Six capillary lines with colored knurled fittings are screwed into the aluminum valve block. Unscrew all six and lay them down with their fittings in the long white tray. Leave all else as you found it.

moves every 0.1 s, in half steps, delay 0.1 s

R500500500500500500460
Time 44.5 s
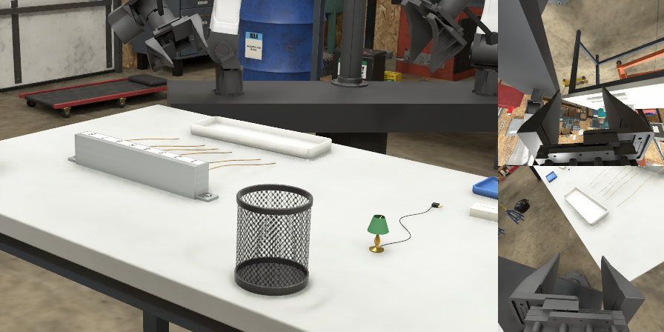C517 R473571662548561437412535467075 L590572662437577492533517407075

R496498495500498504460
R489494489497496514461
R486490476496490523500
R485486463493482531500
R486484450493472535500
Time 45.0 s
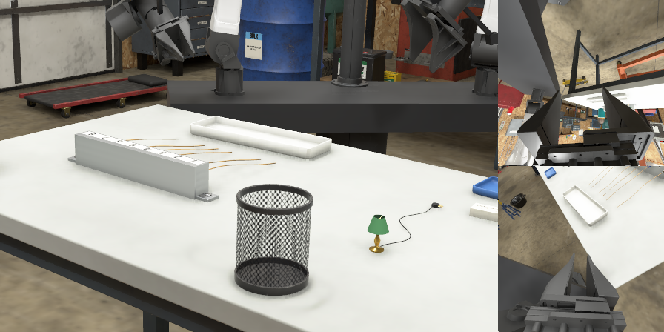C517 R472570659546565439412527462022 L590572662437577492533517407075

R485484437493466542500
R482486430494460543500
R481490421494458543500
R480494419494458543500
R484494418493456546500
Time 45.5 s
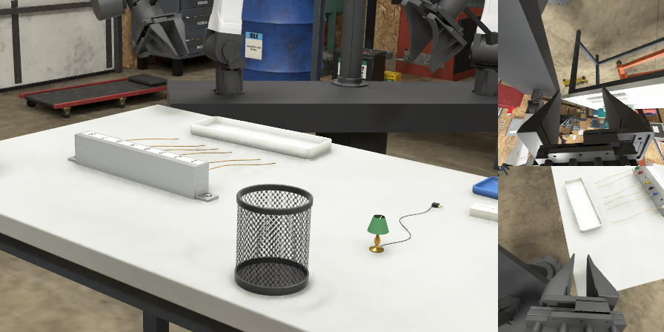C517 R469568645541574448422499437022 L590572662437577492533517407075

R486494417492456549500
R488494416492454549500
R486494417492456549500
R483492416492456549500
R483492416492456549500
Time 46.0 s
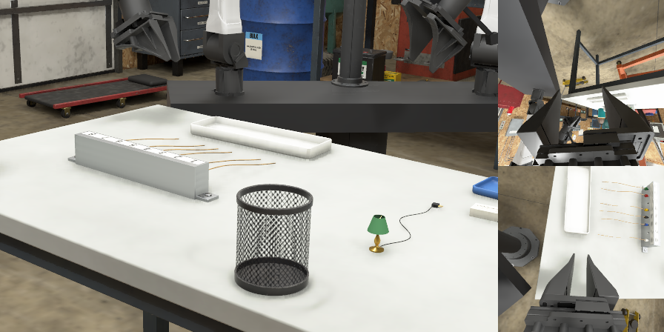C517 R467566628530584454450473418022 L590572662437577492533517407075

R486494411492454549500
R487498410492456549500
R485498409492456549500
R485498409492456549500
R485500409492456549500
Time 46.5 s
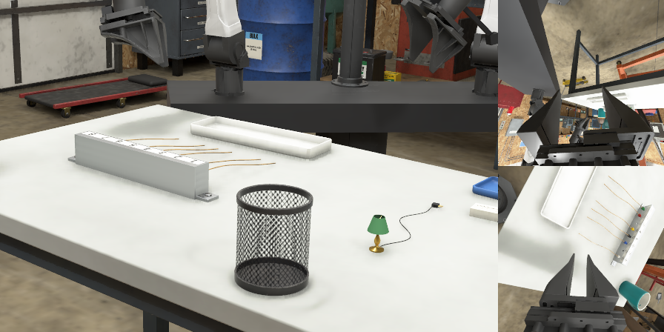C517 R464565610514589456490457410022 L590572662437577492533517407075

R486502411492456549500
R486502411492456549500
R485502409492456549500
R486502406490456549500
R486504406491458547500
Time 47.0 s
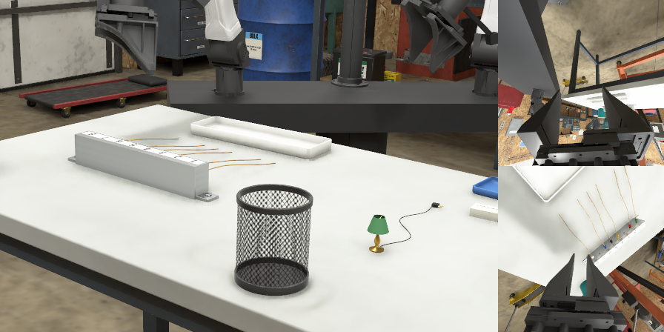C517 R461565592497588452533455417022 L590572662437577492533517407075

R487508410492460544500
R489508414492462540500
R491510424493466537500
R492508432494470533500
R495510439494474528500
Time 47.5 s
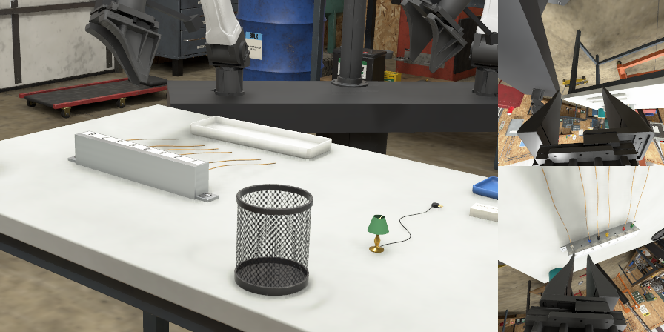C517 R459567576487583445565465432022 L590572662437577492533517407075

R495508446495478524500
R496508454496482521500
R496506463498486516500
R498504473498490512500
R499502481499492507500
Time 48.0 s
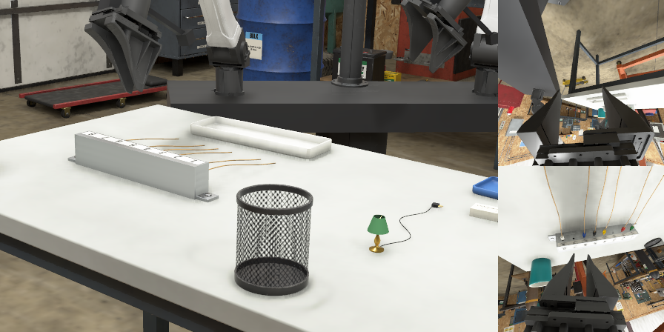C517 R458567568483579441576473441022 L590572662437577492533517407075

R500504489500496504500
hold
hold
R497498497493500499500
R490494502487502494500
R485500510478504487500
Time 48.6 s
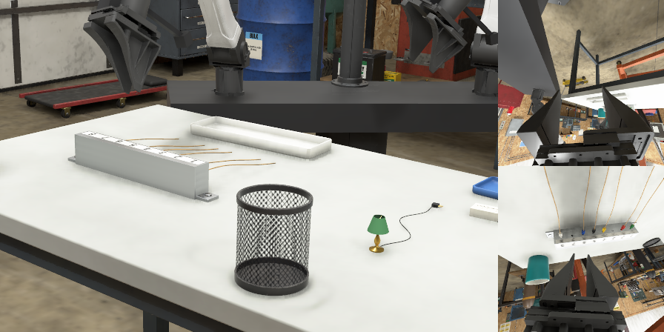C517 R457567567483577439577471443022 L590572662437577492533517407075

R473502518472506483500
R460502518461508479500
R455504516454508478500
R458508515453508476500
R465516514456508477500
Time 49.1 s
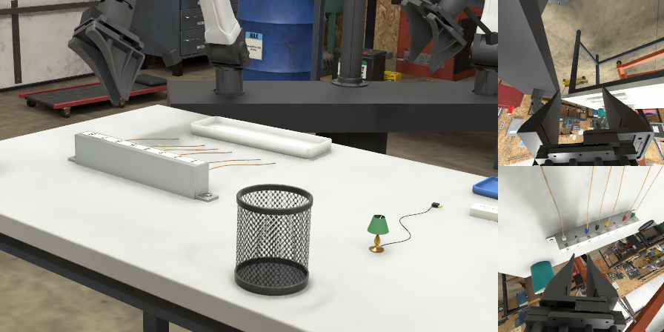C517 R450572570491562422568447449022 L590572662437577492533517407075

R474534515462506476500
R479548513471506477500
R482546509475506480500
R483540500476506484500
R490544497482504488500
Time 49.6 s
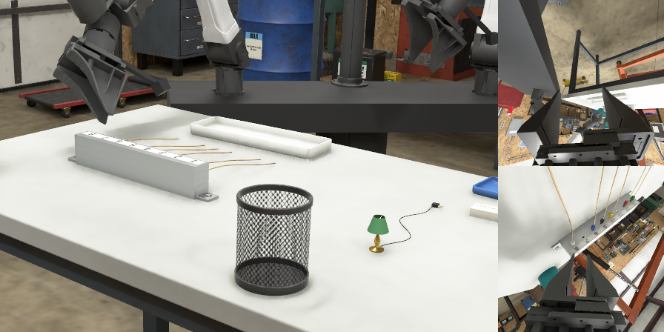C517 R445578572495544410557428461022 L590572662437577492533517407075

R500550494489500489500
R500540489495500493500
R493524488497502497500
R492512490497504499500
hold
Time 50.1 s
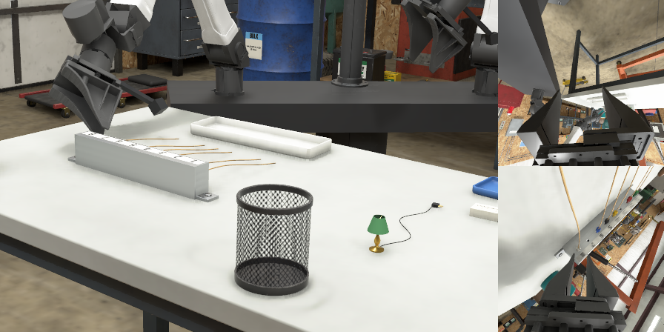C517 R445584570495539408555424465022 L590572662437577492533517407075

hold
hold
R500520496500502500500
R507534495501502497500
R507532486499502498500
R510522477497502499500
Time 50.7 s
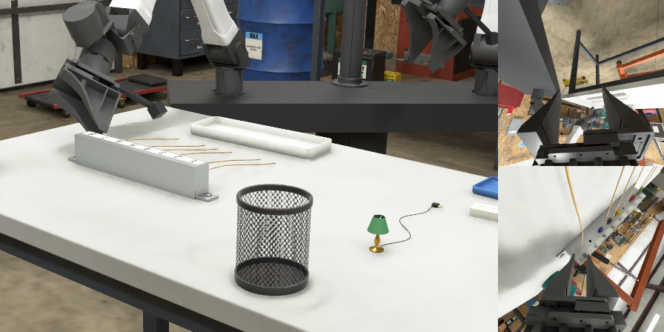C517 R445586569494539408554424465022 L590572662437577492533517407075

R510516477498500501500
R508512482
R504506488
R500502489
hold
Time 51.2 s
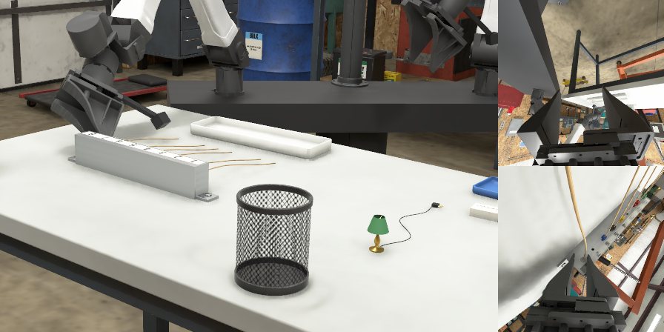C517 R446589567495538408554424465022 L590572662437577492533517407075

R501500491498500501478
hold
hold
hold
hold
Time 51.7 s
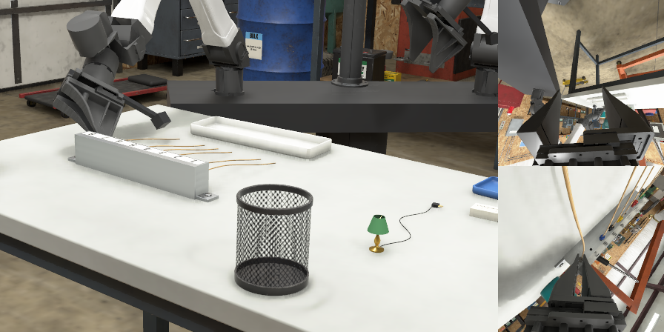C517 R447588566495538407554423466007 L590572662437577492533517407075

hold
R497490493518504527500
R496482491538504556500
R498496494562506585500
R497514499577506598500
R500516504584506606500
R502512506585506610500
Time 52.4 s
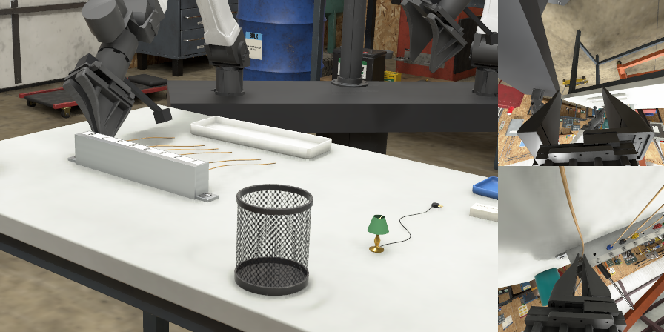C517 R446589566469560426578471444007 L590572662437577492533517407075

R504510509588506611500
R505508513587506607500
R507504512576506592500
R509504511562504572500
R511504511540502544500
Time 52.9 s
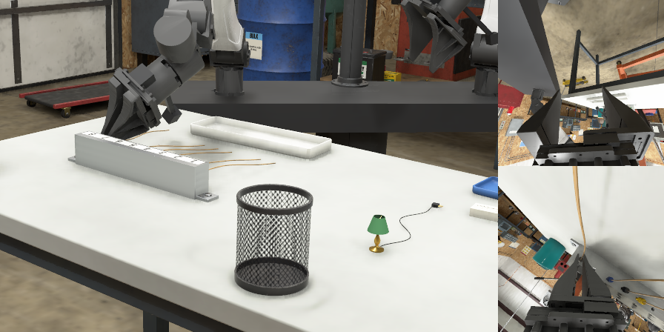C517 R445589567421549463562560450007 L590572662437577492533517407075

hold
hold
R511504506
R509504507509502507500
R509504507
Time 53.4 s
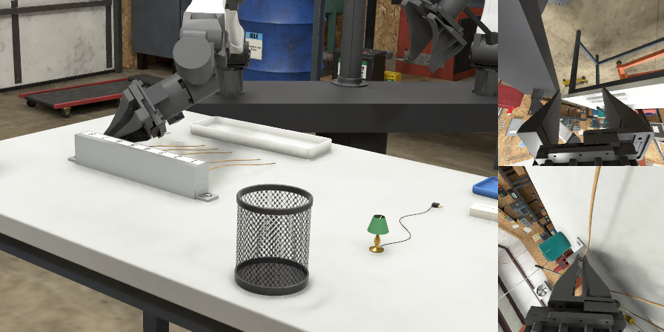C517 R446589567416543467554572456007 L590572662437577492533517407075

R509504507509500505512
R507498508500500496500
R503490507488500481500
R502486504469498461500
R504478500451496444500
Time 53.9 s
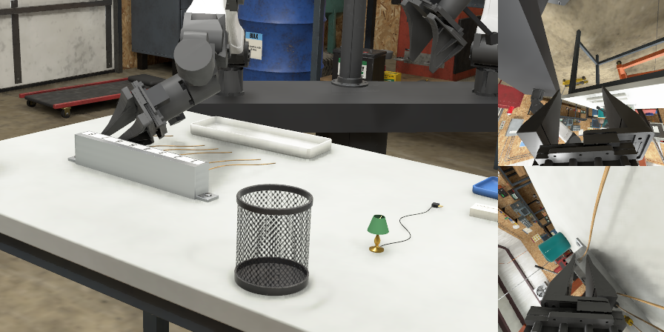C517 R446590567418546466557568454019 L590572662437577492533517407075

R500476500440496432500
R499478498436496427500
R499484498437494424500
R503488497437494424500
R504488498440492425500
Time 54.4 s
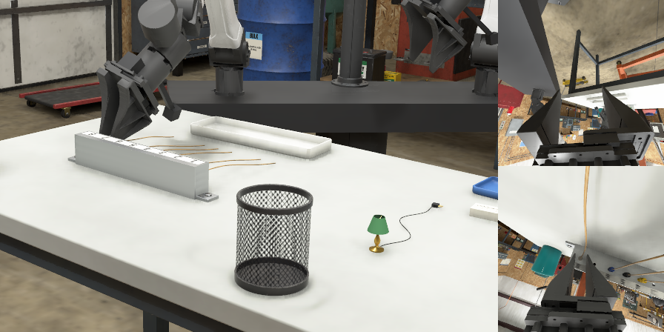C517 R446588567448562441579510440019 L590572662437577492533517407075

R504484498440494425500
R502492499439494423500
R500508500442496422500
R500512504448496430500
R498506501458496444500
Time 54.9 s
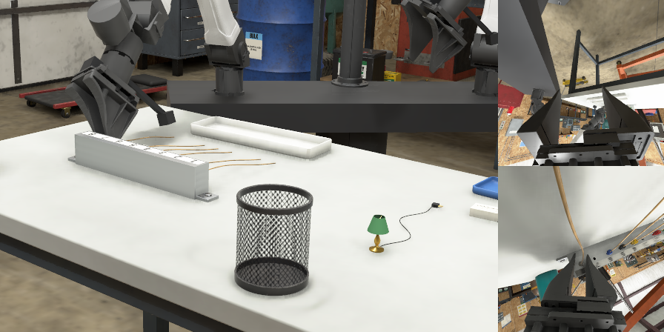C517 R447590567484552416568444453019 L590572662437577492533517407075

R497496499475498469500
R497482497496500500480
R494484496521504535500
R495486498545508564500
R497496497564508584500
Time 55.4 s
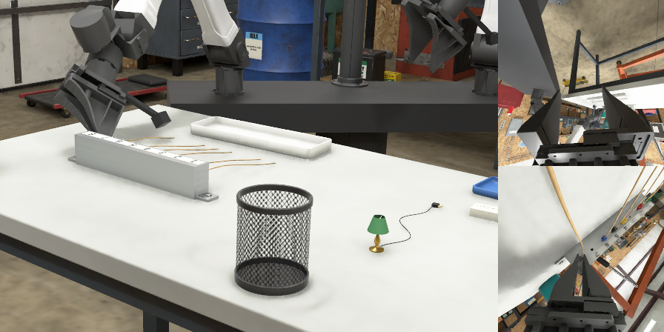C517 R446587566488545412564436458008 L590572662437577492533517407075

R498514501574506591500
R500518504577506594500
R500518506577506594500
R501516508579506595500
R503514512579506595500
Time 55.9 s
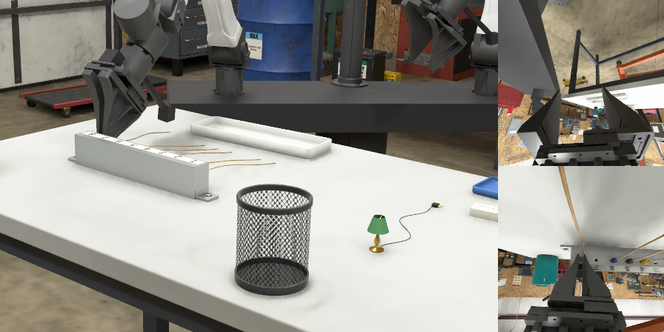C517 R446589566446561442579514440008 L590572662437577492533517407075

R505512511571506586500
R506508510557506572500
R507508508541504548500
hold
hold
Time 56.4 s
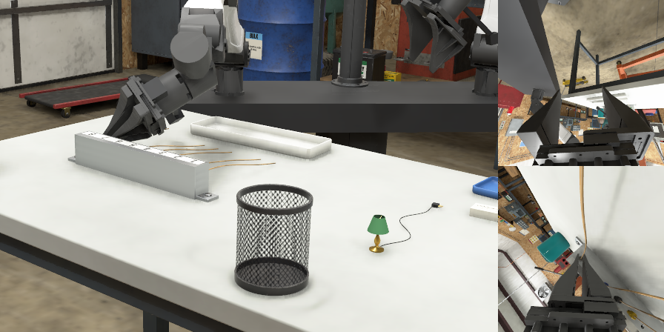C517 R446589567416543467554571455007 L590572662437577492533517407075

hold
hold
hold
hold
hold
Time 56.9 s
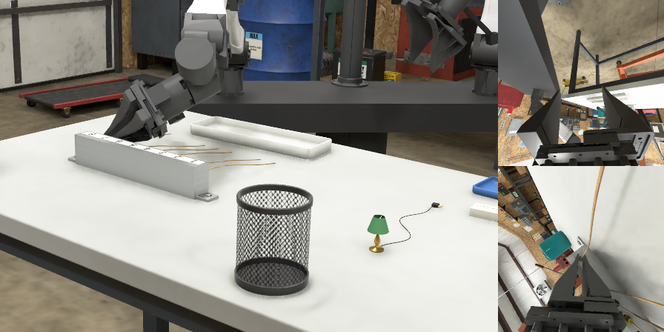C517 R446589567415542467553573456007 L590572662437577492533517407075

hold
hold
hold
hold
R503496507494502490512
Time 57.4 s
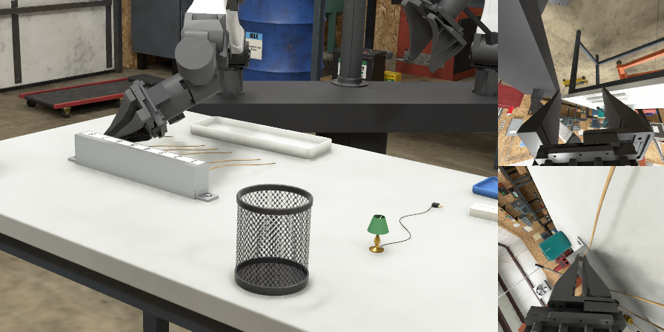C517 R446589567415542467553573456007 L590572662437577492533517407075

R501486508481500473500
R505484507463498452500
R504480505449496439500
R499478503440496427500
R497480499437496424500
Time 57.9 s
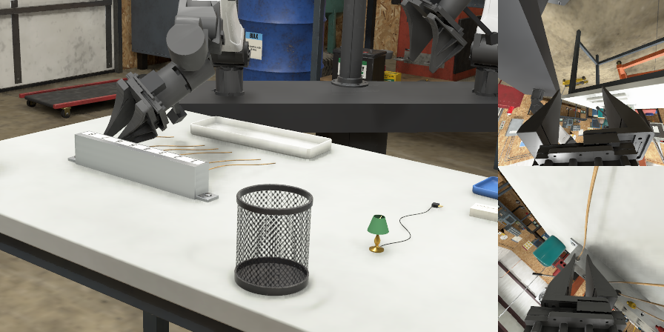C517 R446589568430556456570545445020 L590572662437577492533517407075

R501486497437494424500
R506488498438494426500
R506488500438494426500
R504488498439494423500
R503502501441494423500
